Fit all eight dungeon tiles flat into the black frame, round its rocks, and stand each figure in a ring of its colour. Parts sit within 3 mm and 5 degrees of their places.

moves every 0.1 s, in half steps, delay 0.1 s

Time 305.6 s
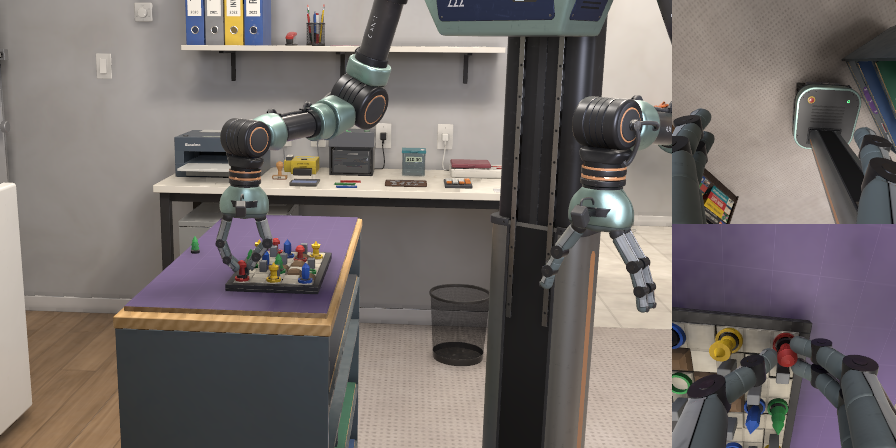C513 R457603629497600500400497493010t500486645i512514647m488514647e512531687 L592586532500600500425500567126t500575645i512426647m488426647e653529584

hold
hold
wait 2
Rt500503499i500498499m500497499
Rt500501500i500499500m500499500
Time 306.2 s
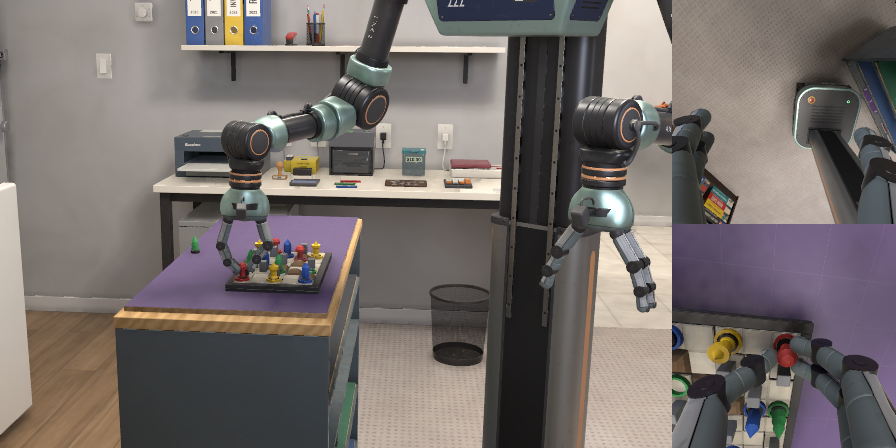C513 R457604629496600500400496493010t500486645i512514647m488514647e512531687 L592586532500600500425500567126t500575645i512426647m488426647e653529584

Rt500499500i500501500m500501500
Rt500498500i500502500m500502500
Rt500497500i500504500m500504500
Rt500496500i500505500m500505500
Rt500494500i500506500m500505500
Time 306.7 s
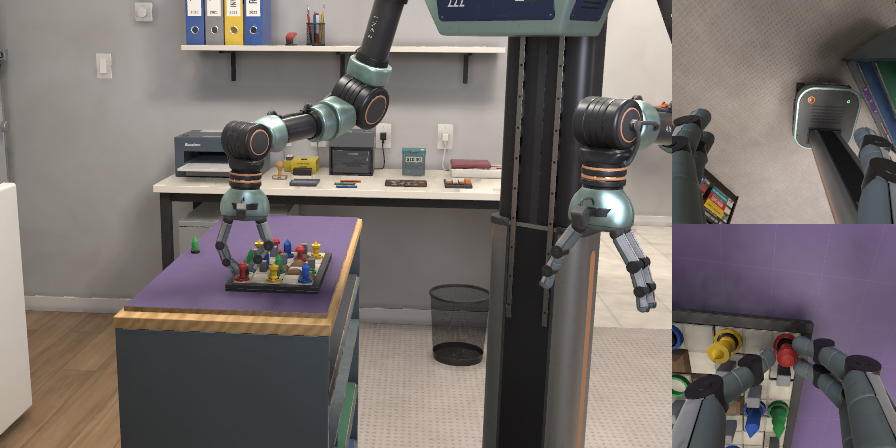C513 R457604629497600500400496493016t500483646i512516647m488517647e512531687 L592586532500600500425500567126t500575645i512426647m488426647e653529584

Ri500504500
hold
hold
R501496502
R501492502
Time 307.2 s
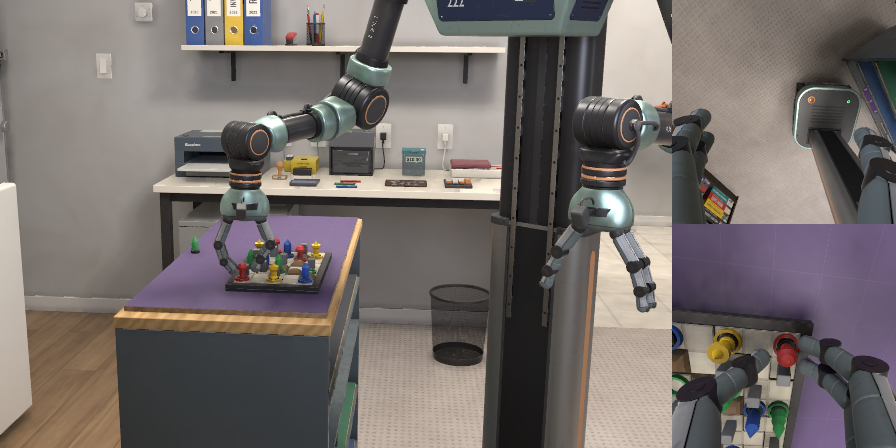C513 R457604629497600500400496493026t500478646i512521647m488521647e512531687 L592586532500600500425500567126t500575645i512426647m488426647e653529584

R500486503
R500470506
R495456512500502500500
R482458540500508500500
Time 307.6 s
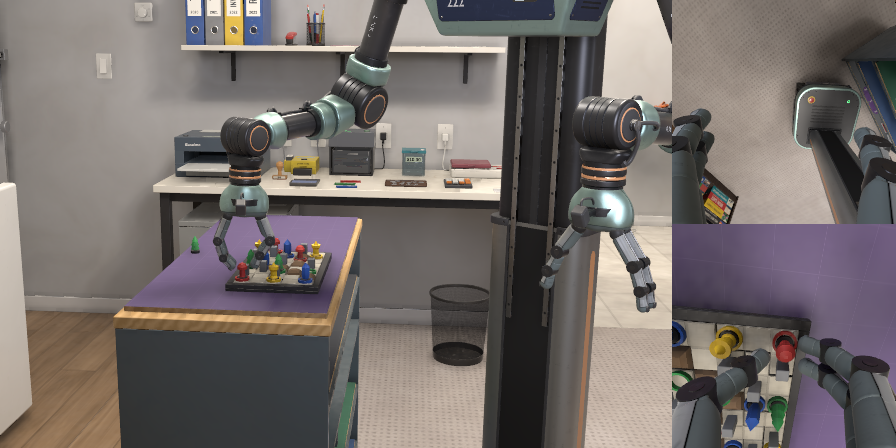C513 R456601629496600500400496493026t500478646i512521647m488521647e511530688 L592586532500600500425500567126t500575645i512426647m488426647e653529584

R466472570499514498500
R450486600499518498500
R440494619500522500500
R437500628500524500500
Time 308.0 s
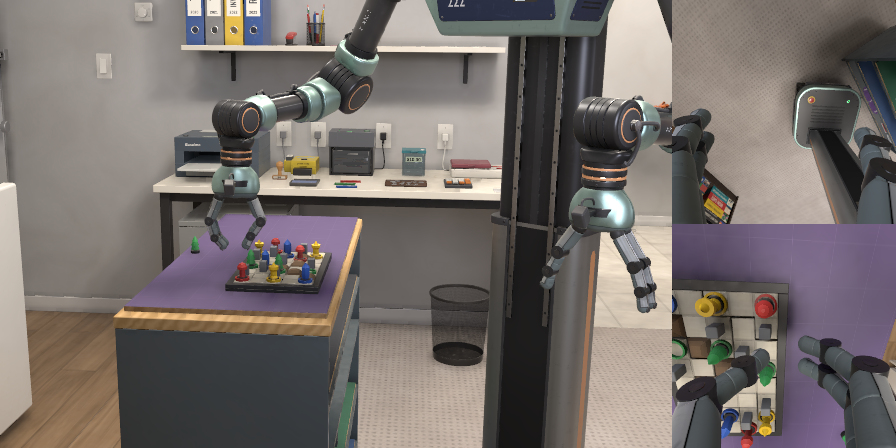C513 R450595642497600500400497501026t500478646i512521647m488521647e502521702 L593586532500600500425500567126t500575645i512426647m488426647e653529584

R437500628500524500500
R437498625500524500500
R437500625500524500500
R437514625500524500500
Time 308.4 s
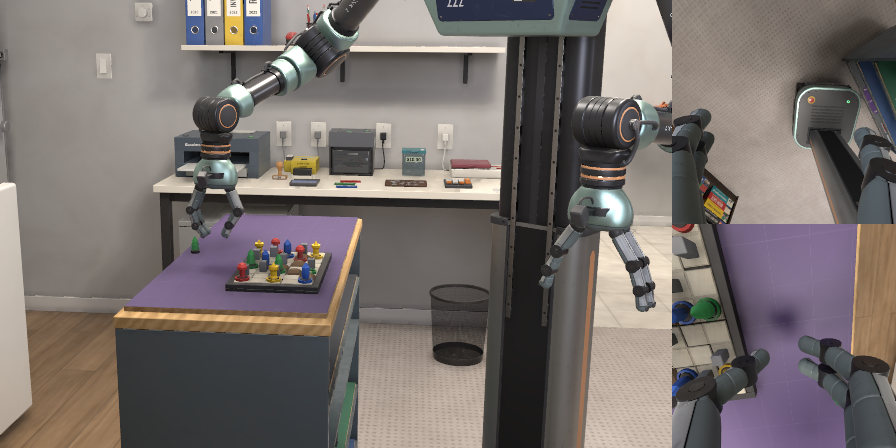C513 R437595668497600500402497518026t500478646i512521647m488521647e491502717 L592586533500600500425500567126t500575645i512426647m488426647e653529584

R441526618500522500500
R456528589500518500500
R471524560501512502500
R488514526
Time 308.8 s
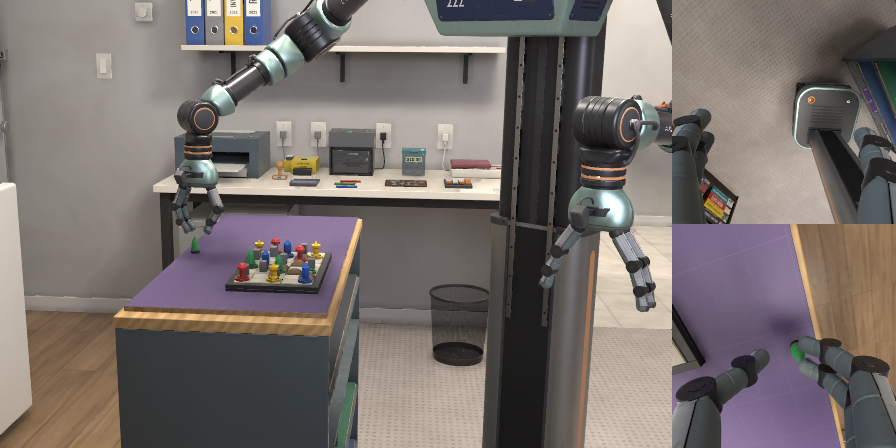C513 R424599691498600500406498533026t500478646i512521647m488521647e487497718 L592586533500600500425500567126t500575645i512426647m488426647e653529584

R499502508
hold
hold
hold
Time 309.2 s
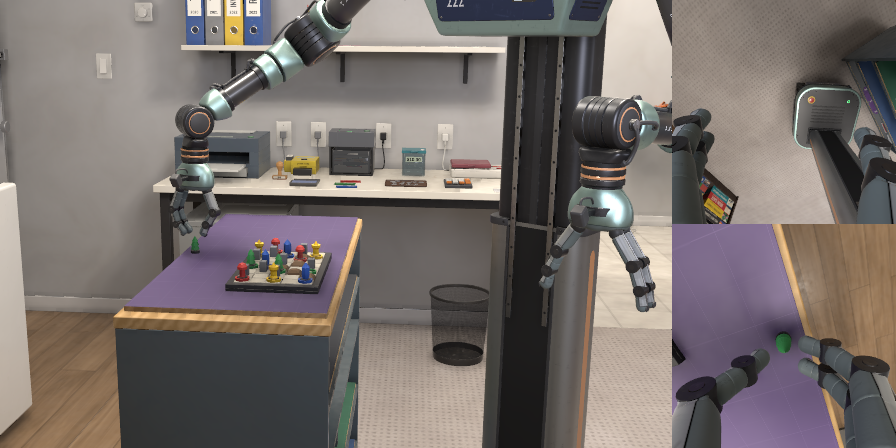C513 R422601695497600501406497535026t500478646i512521647m488521647e487499717 L592586533500600500425500567126t500575645i512426647m488426647e653529584

hold
R504498499
hold
R504498499
hold
